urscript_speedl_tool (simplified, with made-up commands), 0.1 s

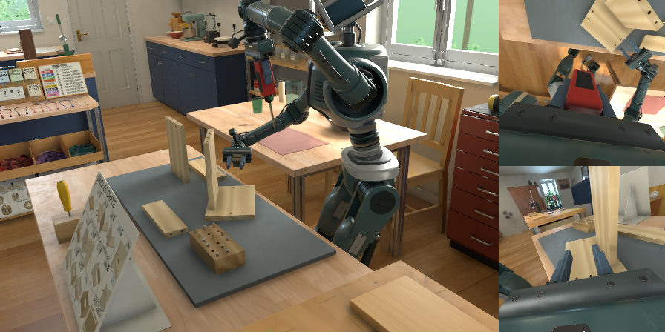R -85 624 1585, -7 7 -99, -100 -4 7, 38. L 33 274 1414, 15 99 4, -39 2 92, 42. Base. Camera 737, -2 37 93, 100 5 0

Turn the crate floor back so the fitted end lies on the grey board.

right: speedl(in_tool([0.030, -0.099, -0.009, -0.09, -0.09, -0.02]), a=5)
right: rq_move(168)
left: speedl(in_tool([0.000, 0.000, 0.000, 0.00, 0.00, 0.00]), a=5)
left: rq_move(181)
set_base([0.000, 0.000, 0.00])
